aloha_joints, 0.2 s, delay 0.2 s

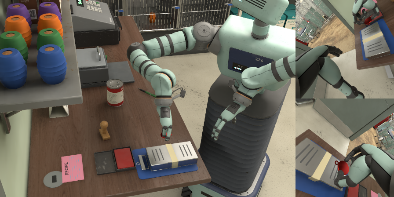R joints 74 62 -49 107 87 -77 48, 590 -147 113, 1 -1 -100, 83 56 0, 17, tips 14 18 91, 14 58 92, 5 38 53. L joints 146 49 -121 124 -126 54 -92, 498 36 165, 0 0 -100, -97 25 0, 81, tips 13 20 98, 17 -99 98, 4 -100 99. Torso joints 128. Camera 1409 243 961, -69 -40 -60, -52 85 4
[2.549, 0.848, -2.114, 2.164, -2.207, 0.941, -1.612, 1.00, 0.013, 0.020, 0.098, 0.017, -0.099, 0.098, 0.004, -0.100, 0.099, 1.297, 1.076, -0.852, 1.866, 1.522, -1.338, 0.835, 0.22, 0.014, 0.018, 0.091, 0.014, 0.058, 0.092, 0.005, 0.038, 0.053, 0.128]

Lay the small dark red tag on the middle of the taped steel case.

[2.549, 0.849, -2.114, 2.164, -2.208, 0.940, -1.611, 1.00, 0.013, 0.021, 0.097, 0.018, -0.099, 0.099, 0.004, -0.101, 0.100, 1.244, 0.969, -0.891, 1.830, 1.414, -1.270, 0.768, 0.03, 0.014, 0.028, 0.088, 0.016, 0.048, 0.088, 0.005, 0.038, 0.053, 0.128]
